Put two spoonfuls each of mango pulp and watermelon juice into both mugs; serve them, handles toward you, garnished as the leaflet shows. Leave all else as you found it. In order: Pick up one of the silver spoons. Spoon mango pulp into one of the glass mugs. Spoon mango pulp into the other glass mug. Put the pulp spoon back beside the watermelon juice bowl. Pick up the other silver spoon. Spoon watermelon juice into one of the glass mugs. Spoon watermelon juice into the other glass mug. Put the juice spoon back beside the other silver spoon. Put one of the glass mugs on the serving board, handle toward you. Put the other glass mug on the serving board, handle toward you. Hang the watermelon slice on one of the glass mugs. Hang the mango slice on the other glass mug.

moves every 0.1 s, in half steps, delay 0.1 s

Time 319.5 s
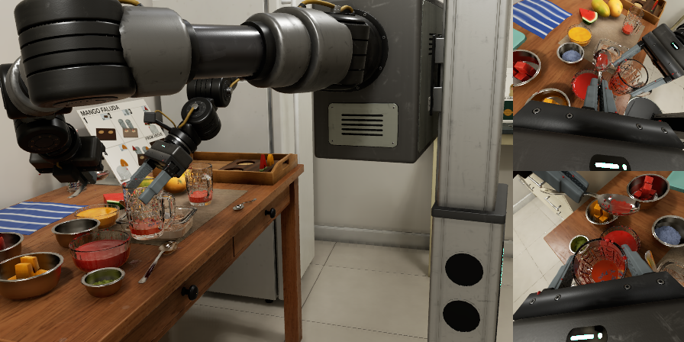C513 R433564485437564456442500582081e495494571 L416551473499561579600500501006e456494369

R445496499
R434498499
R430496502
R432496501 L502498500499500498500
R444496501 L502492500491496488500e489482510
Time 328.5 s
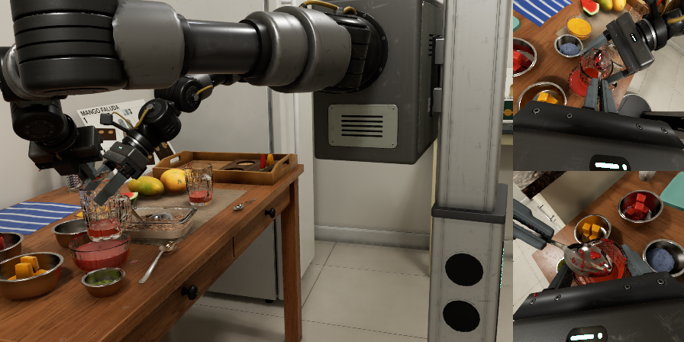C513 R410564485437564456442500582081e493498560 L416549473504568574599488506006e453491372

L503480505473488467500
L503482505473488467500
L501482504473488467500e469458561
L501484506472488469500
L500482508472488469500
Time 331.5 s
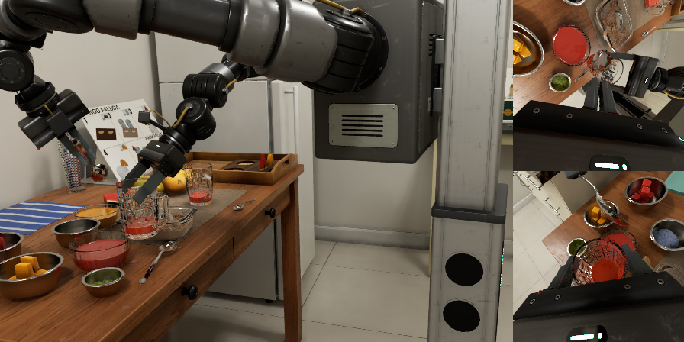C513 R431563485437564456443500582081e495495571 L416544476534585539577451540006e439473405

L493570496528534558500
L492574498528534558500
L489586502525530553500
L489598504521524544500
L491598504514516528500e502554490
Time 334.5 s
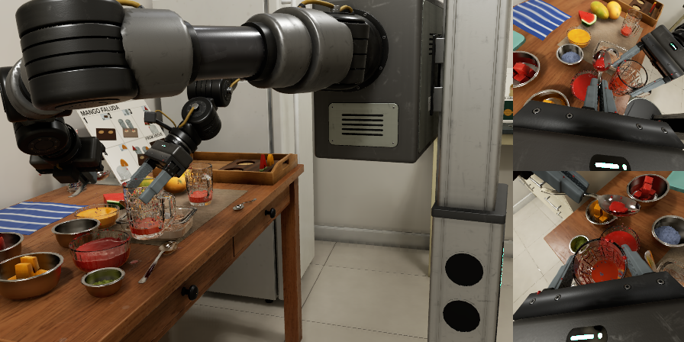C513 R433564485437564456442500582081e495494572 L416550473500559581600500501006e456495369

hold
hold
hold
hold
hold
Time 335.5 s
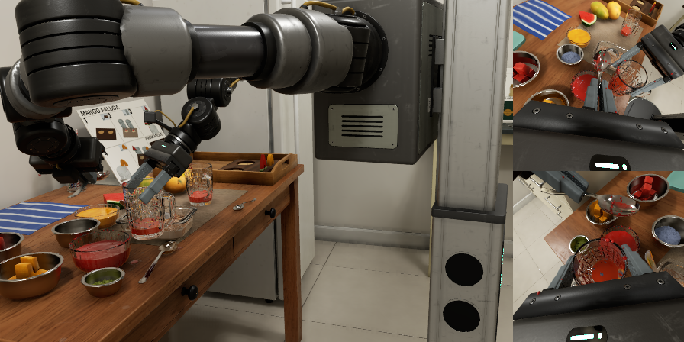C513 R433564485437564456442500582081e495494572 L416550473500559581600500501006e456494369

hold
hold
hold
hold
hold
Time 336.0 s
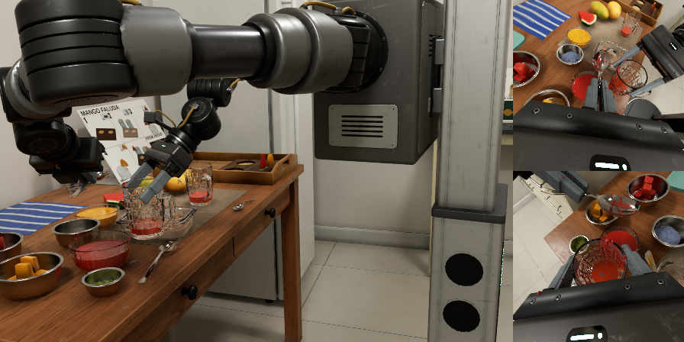C513 R433564485437564456442500582081e495494572 L416551473500559581600500501006e456494369

hold
hold
hold
hold
hold
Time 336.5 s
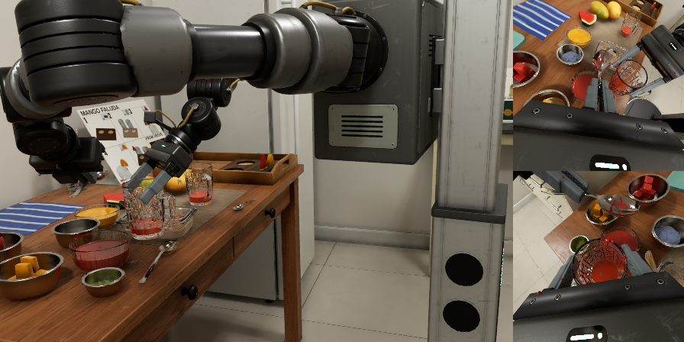C513 R433564485437564456442500582081e495494572 L416551473500559581600500501006e456494369

hold
hold
hold
hold
hold
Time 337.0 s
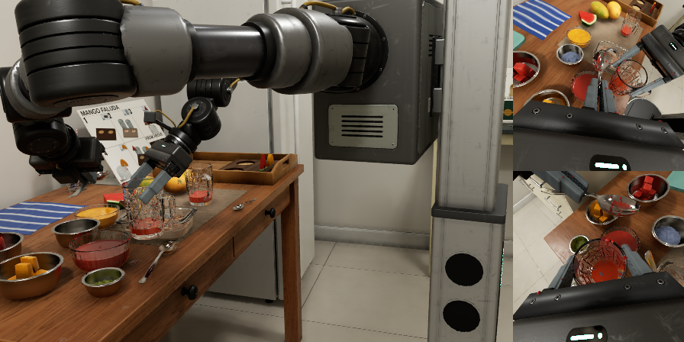C513 R433564485437564456442500582081e495494572 L416551473500559581600500501006e456494369

hold
hold
hold
hold
hold
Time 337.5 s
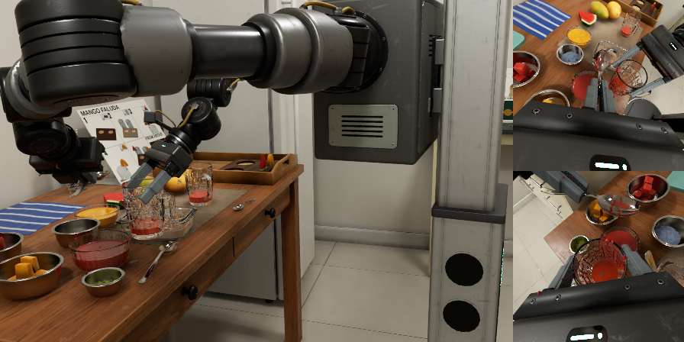C513 R433564485437564456442500582081e495494572 L416551473500559581600500501006e456494369

hold
hold
hold
hold
hold
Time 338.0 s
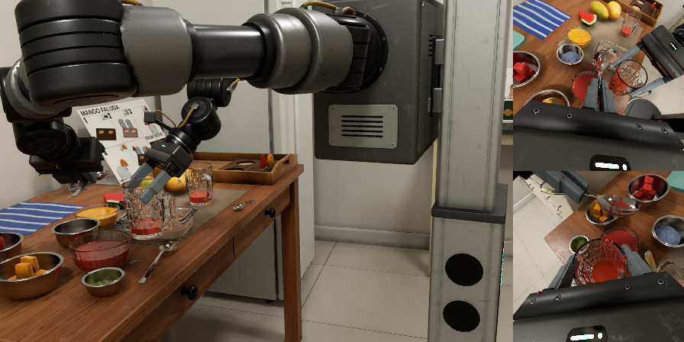C513 R433564485437564456442500582081e495494572 L416551473500559581600500501006e456494369

hold
hold
hold
hold
hold
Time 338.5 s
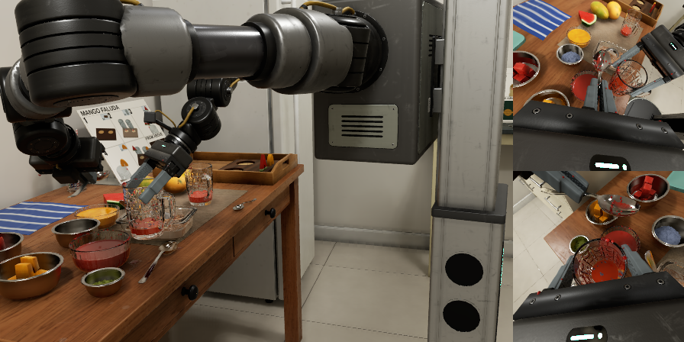C513 R433564485437564456442500582081e495494572 L416551473500559581600500501006e456494369

hold
hold
hold
hold
hold
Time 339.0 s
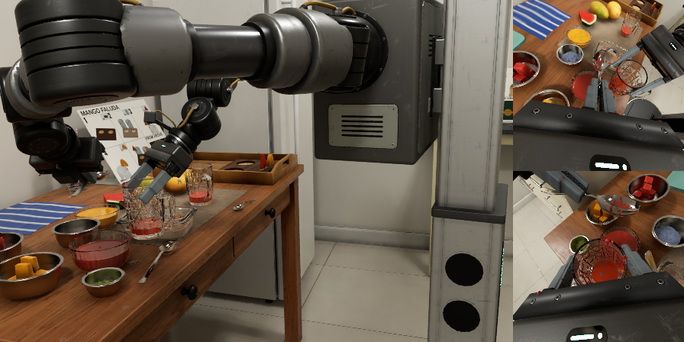C513 R433564485437564456442500582081e495494572 L416551473500559581600500501006e456494369

hold
hold
hold
hold
hold
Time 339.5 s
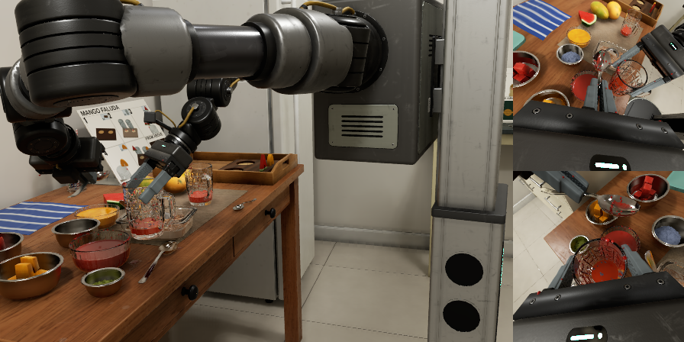C513 R433564485437564456442500582081e495494572 L416551473500559581600500501006e456494369

hold
hold
hold
hold
hold
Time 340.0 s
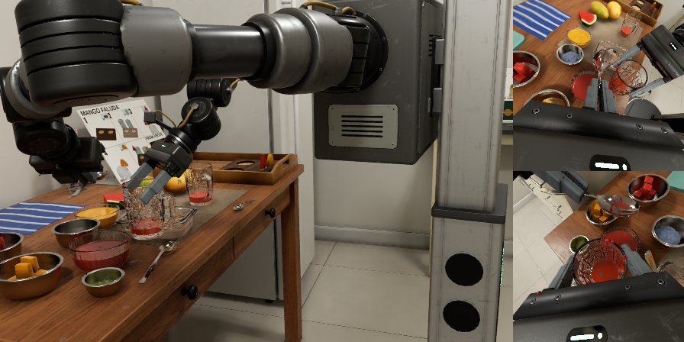C513 R433564485437564456442500582081e495494572 L416551473500559581600500501006e456494369

hold
hold
hold
hold
hold
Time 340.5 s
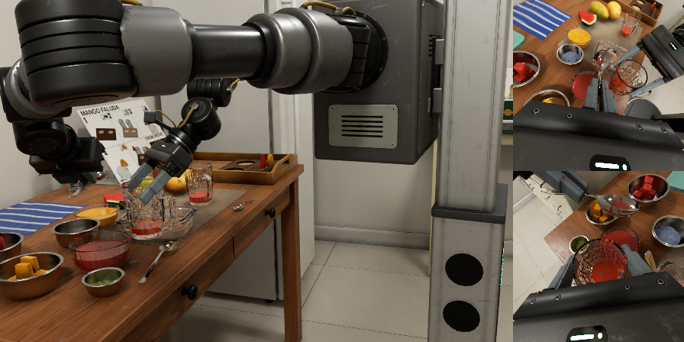C513 R433564485437564456442500582081e495494572 L416551473500559581600500501006e456494369

hold
hold
hold
hold
hold
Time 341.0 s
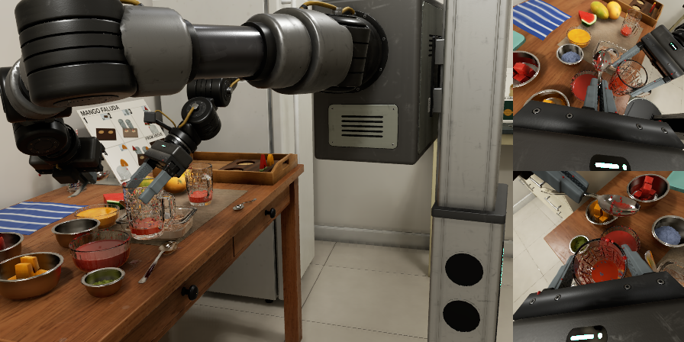C513 R433564485437564456442500582081e495494572 L416551473500559581600500501006e456494369

hold
hold
hold
hold
hold
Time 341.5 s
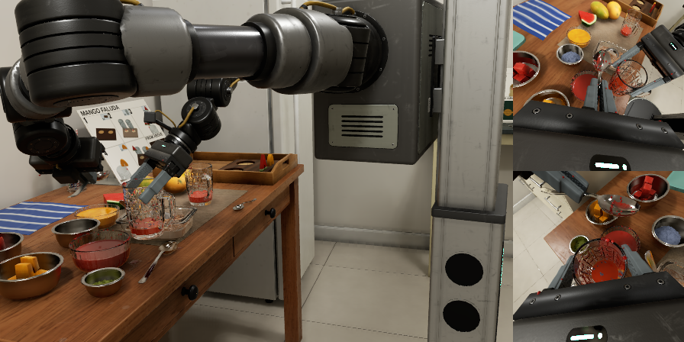C513 R433564485437564456442500582081e495494572 L416551473500559581600500501006e456494369

hold
hold
hold
hold
hold
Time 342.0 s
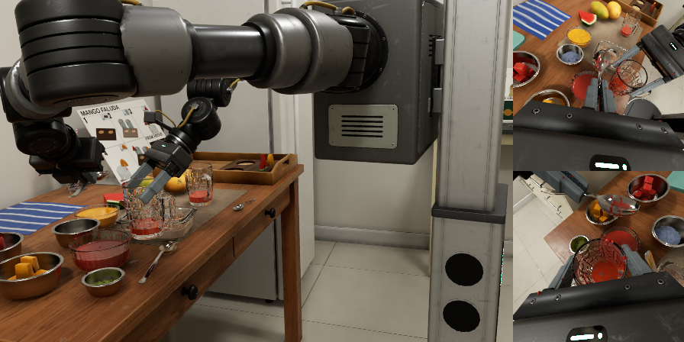C513 R433564485437564456442500582081e495494572 L416551473500559581600500501006e456494369

hold
hold
hold
hold
hold
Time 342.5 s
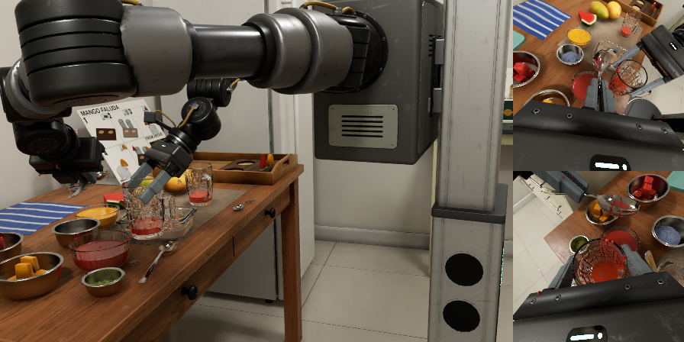C513 R433564485437564456442500582081e495494572 L416551473500559581600500501006e456494369

hold
hold
hold
hold
hold
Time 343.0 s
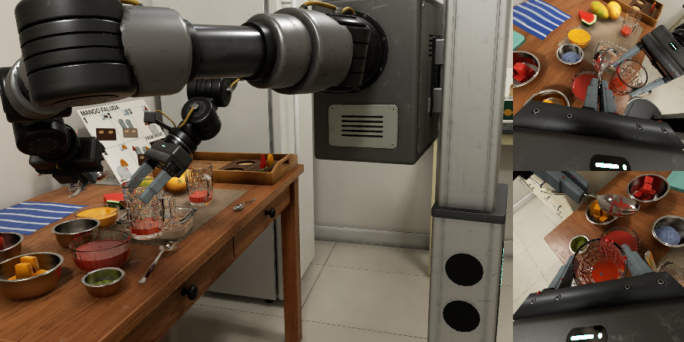C513 R433564485437564456442500582081e495494572 L416551473500559581600500501006e456494369

hold
hold
hold
hold
hold
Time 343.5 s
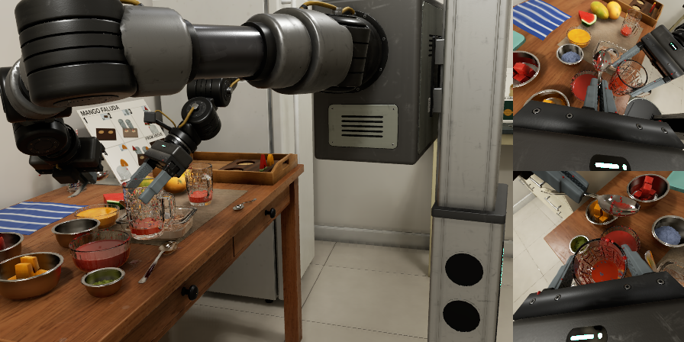C513 R433564485437564456442500582081e495494572 L416551473500559581600500501006e456494369

hold
hold
hold
hold
hold
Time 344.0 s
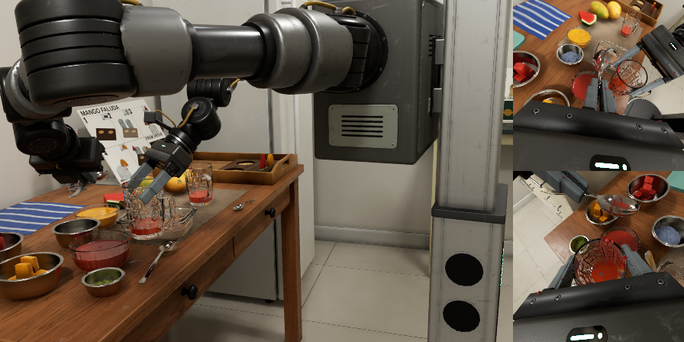C513 R433564485437564456442500582081e495494572 L416551473500559581600500501006e456494369

hold
hold
hold
hold
hold
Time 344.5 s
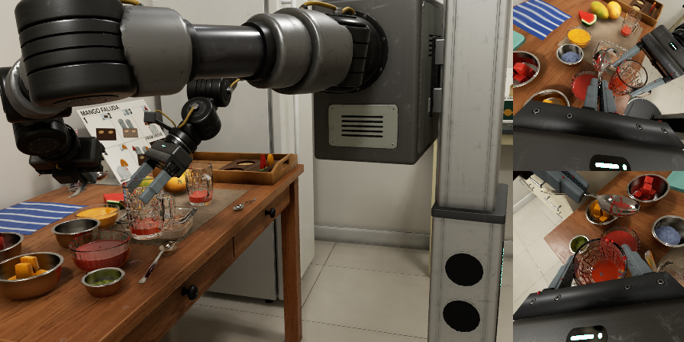C513 R433564485437564456442500582081e495494572 L416551473500559581600500501006e456494369

hold
hold
hold
hold
hold
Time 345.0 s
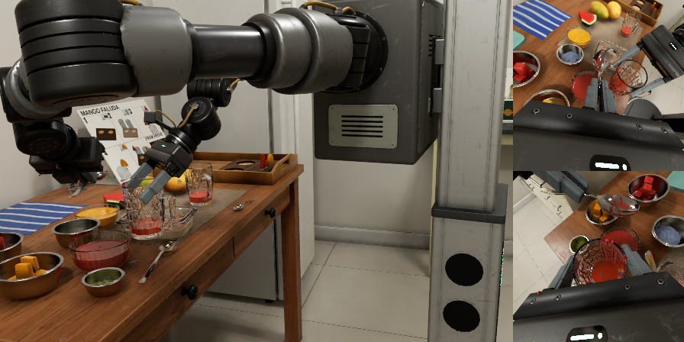C513 R433564485437564456442500582081e495494572 L416551473500559581600500501006e456494369

hold
hold
hold
hold
hold
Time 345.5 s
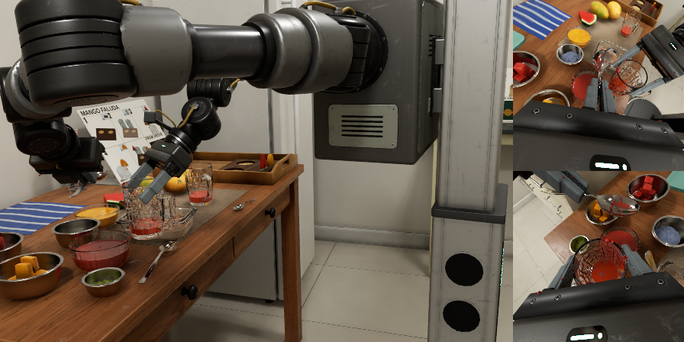C513 R433564485437564456442500582081e495494572 L416551473500559581600500501006e456494369

L497518503490500500500
L492538506477500501500
L488560509465500500500
L487574511459500501500
L487588511465498500500
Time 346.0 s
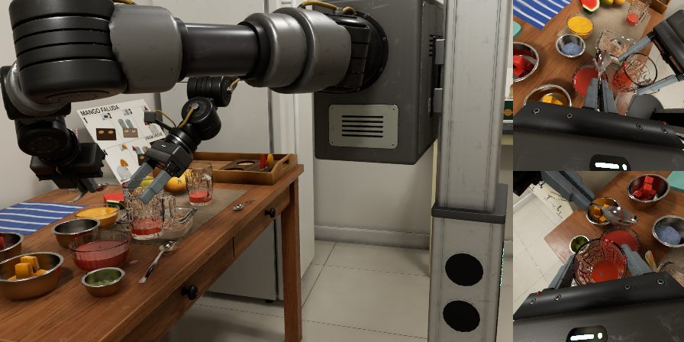C513 R433564485437564456442500582081e495494572 L414557474500569573600500500006e452493374

L489594512477498501500
L494588509487500501500
L496572507496500501500e481522528
L499556506
L501544506498500501500
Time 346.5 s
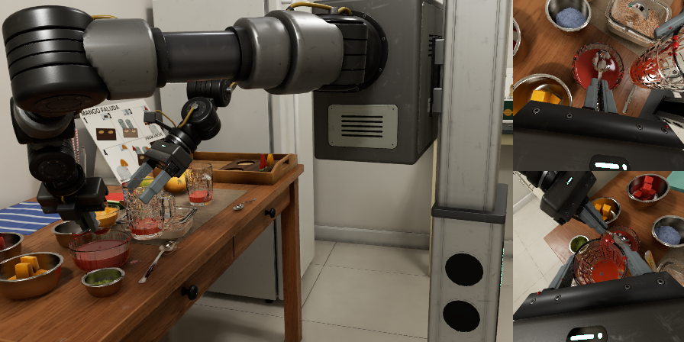C513 R433564485437564456442500582081e495494572 L412578477500581558600500501006e443496387

L501534506
L503524507498500500500
L501520506
L501516506
L501512504
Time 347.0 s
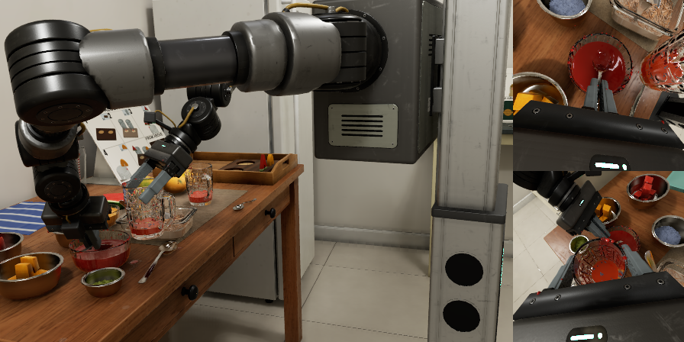C513 R433564485437564456442500582081e495494572 L412587478500582557600500501006e441500391

L501504502498500501500
hold
L502498499506500499500
L503478497548500497500
L501450488584500499500
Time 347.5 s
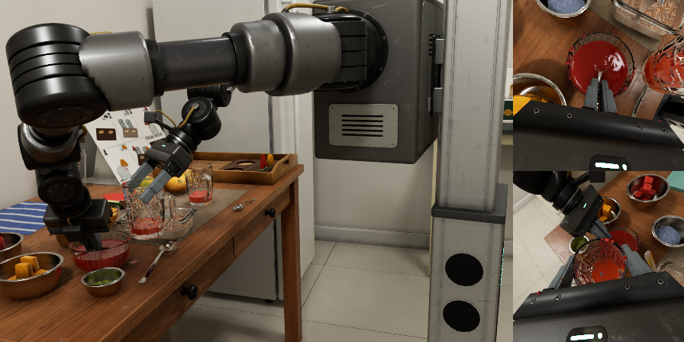C513 R433564485437564456442500582081e495494572 L412588479500582558600500501006e441501392

L501416480569498502500
L502392484530498503500
L509386498501500502500
L513398499492502500500
L514412491
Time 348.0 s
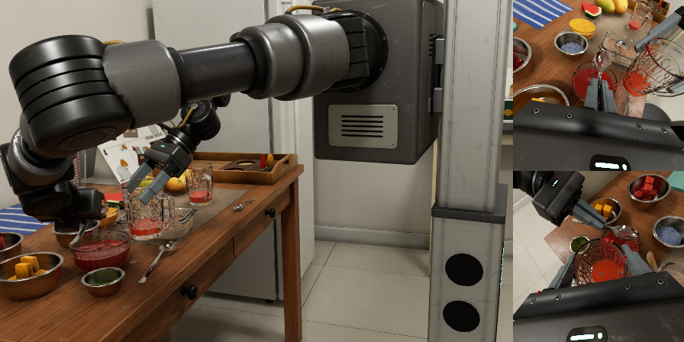C513 R433564484437564456442500582081e495494571 L412569476499554584600500502006e452503374

Re500500500 L514424485496500499500e518464477
L512440482
L511452488
L508474494
L504490499
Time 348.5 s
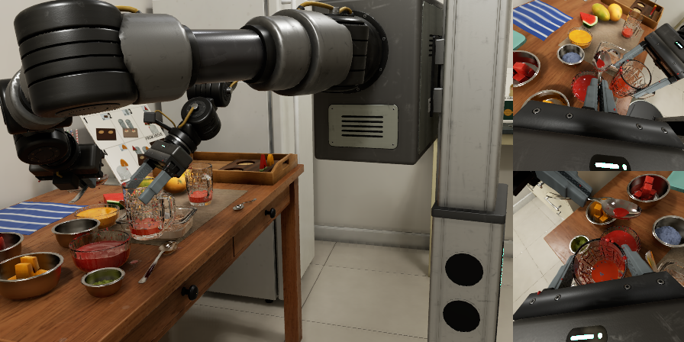C513 R433564485437564456442500582081e495494572 L415552473499557582600500502006e457496368

hold
hold
hold
hold
hold
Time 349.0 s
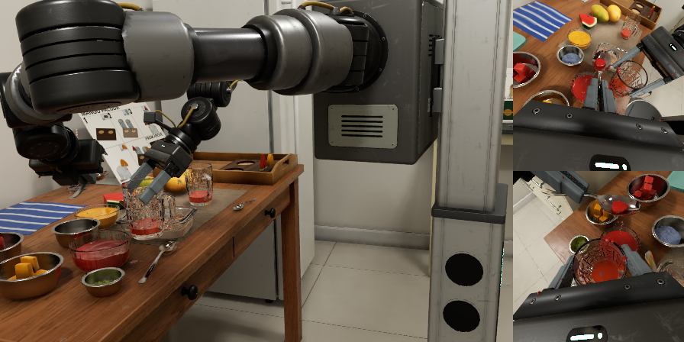C513 R433564485437564456442500582081e495494572 L416551473499557582600500501006e457495368

L502498500
hold
hold
hold
hold
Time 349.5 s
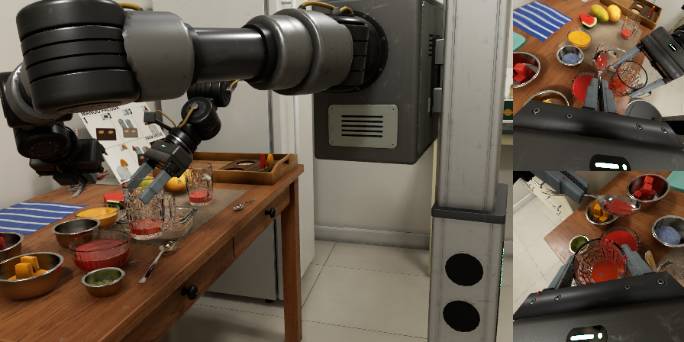C513 R433564485437564456442500582081e495494572 L416551473499557582600500501006e457495368

hold
hold
R484498500
R465498500
R447498500
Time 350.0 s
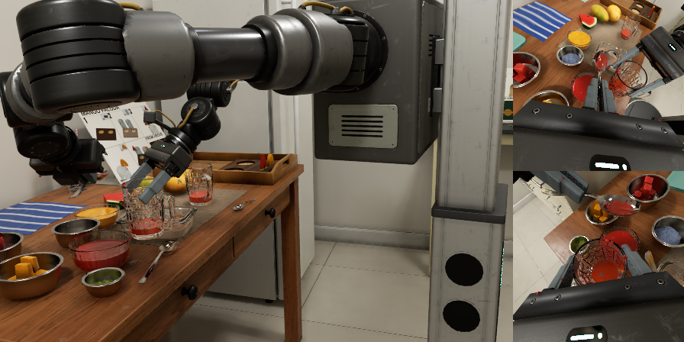C513 R432564485437564456442500582081e495495571 L416551473499557582600500501006e457495368

R434498499
R428496500
R430496500 L500498500499500498500
R444496501 L502492500490496489500
R458496503 L504486501482492479500
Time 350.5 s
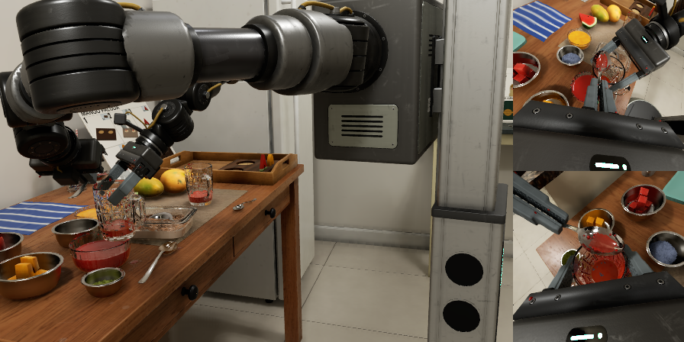C513 R416564484438564456442500582081e493497564 L416551473499558582600499501006e457495368

R479496503 L505482503476490472500
R493496503 L505482505475488467500
L505482505473488467500
L503482503473488467500
L503482505473488467500
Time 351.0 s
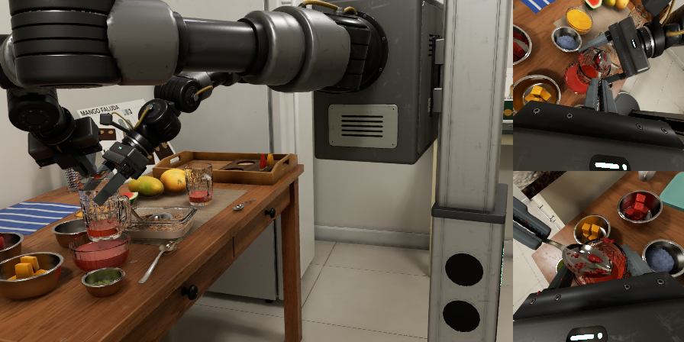C513 R410564485437564456442500582081e493498560 L416547473508571570597477512006e451490375

L503482507473488467500
L501482506473488467500e469458565
L501482506473488467500
L499484506472488469500
L498486508472488469500
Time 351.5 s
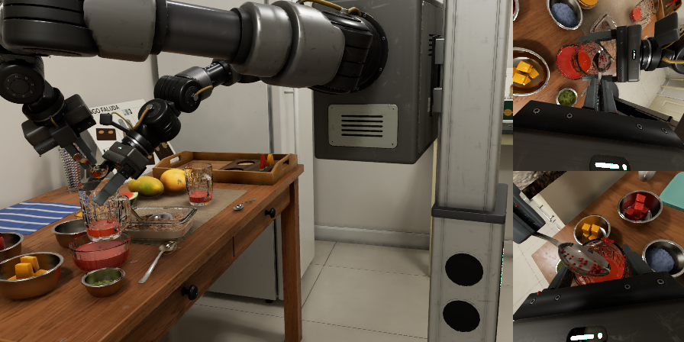C513 R410564485437564456442500582081e493498560 L416543474522580556586457528006e444481389

L498486508474488469500
L498488508477490474500
L499492504485494484500
hold
hold
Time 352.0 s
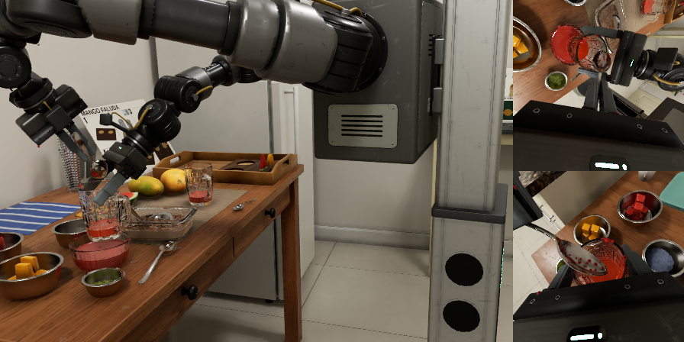C513 R410564485437564456442500582081e493498560 L416540476538583541570445547006e438474406

L502498499500500500500
hold
hold
hold
hold
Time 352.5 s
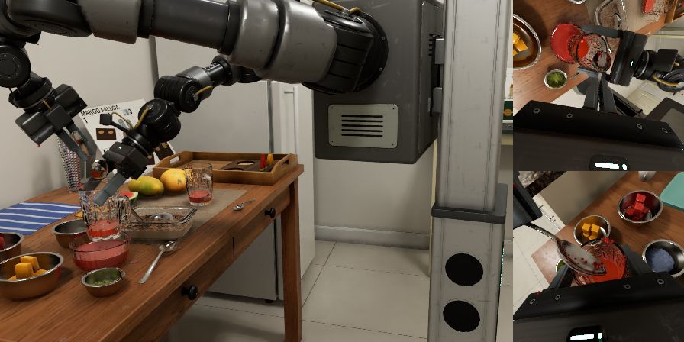C513 R410564485437564456442500582081e493498560 L416540476538583541569445547006e438474407

hold
hold
hold
hold
R529498501
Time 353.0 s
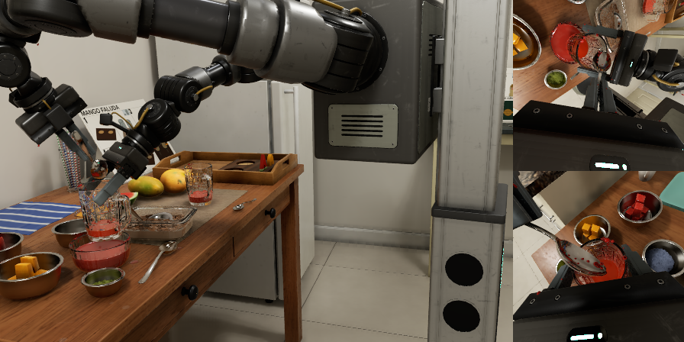C513 R410564485437564456442500582081e493498560 L416540476538583541569445547006e438474407

R557498501
R584496501
R592496501e510480543 L501502502501502502500
R586498500 L500520500509510516500
R568500499 L499540498515520532500
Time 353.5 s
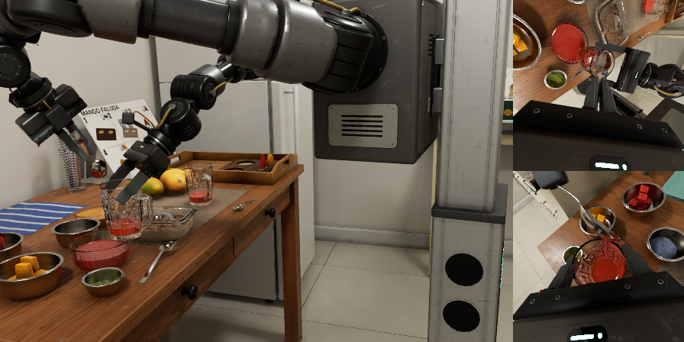C513 R424564485437564456443500582081e494496568 L416540476538583541569445547006e438474407

R539498499 L497556495522526546500
R517498498500498500500 L495566495524530555500
L493570496528532558500
L490576498528534558500e524550432
L490588500525532553500e520552449
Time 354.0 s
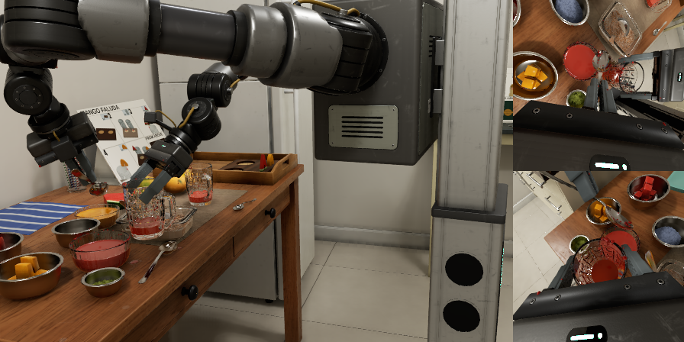C513 R433564485437564455442500581081e495494572 L415554475516586549593471521006e442483392

L489598502521526544500
L491598504512516527500
L492590506
L496574509
L500556508
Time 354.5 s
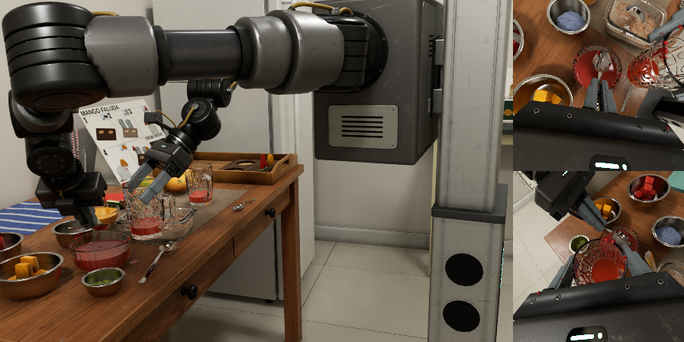C513 R433564485437564455442500581081e495494572 L412576476500581559600499500006e444496386

L501538506498498501500
L503530507
L503524507498500501500
L501520506
L501512504498500500500
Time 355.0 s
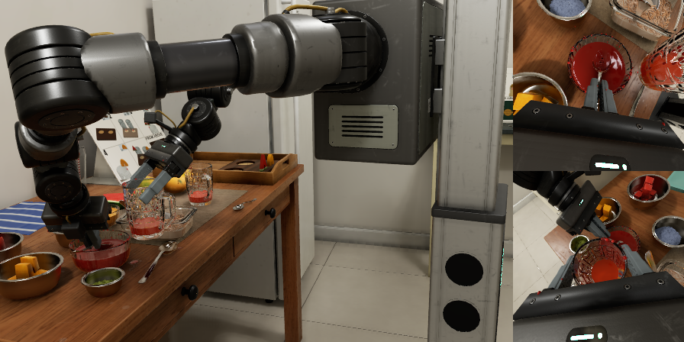C513 R433564485437564455442500581081e495494572 L412587478500581558600500501006e442501390

hold
hold
L502496499508500500500
L503478497548500499500
L500450490584500499500
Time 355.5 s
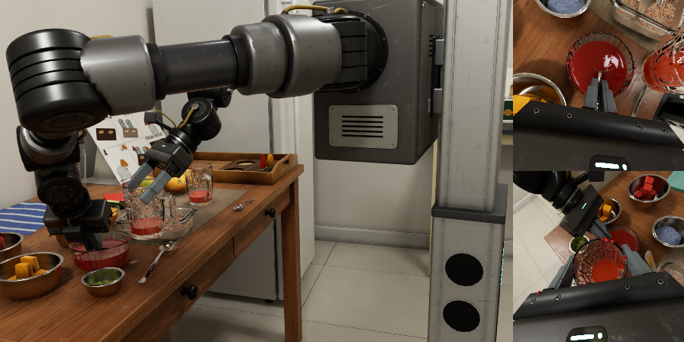C513 R433564485437564455442500581081e495494572 L412588479500581558600500501006e442502390

L500416482569500502500e557522415
L502392484530500503500
L507388497501500502500
L513400497492500500500
L514410491
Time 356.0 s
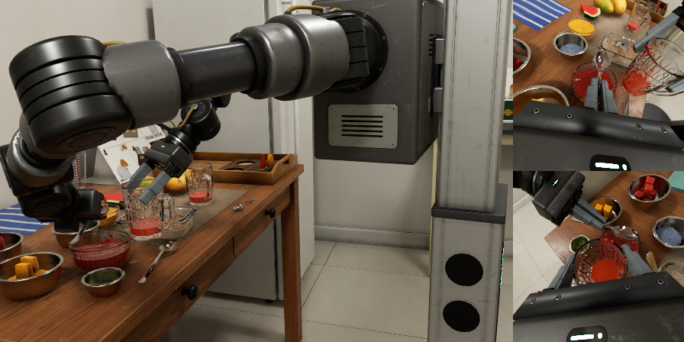C513 R433564484437564456442500581081e495494572 L412569476499554584600500501006e452503374

L514422485496500499500
L512440484
L511454488
L507472496
L504488499
